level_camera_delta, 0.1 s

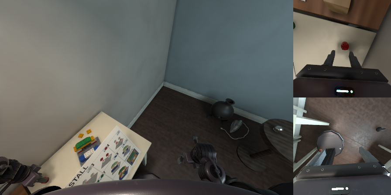R 250 689 117, 0 100 0, 100 0 2, 110. L -599 741 45, -1 100 -3, -91 0 40, 45. Base. Camera 806, 0 75 67, 100 0 0

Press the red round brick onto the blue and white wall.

R500501500500500500500 L487509491503497499500 B500500500
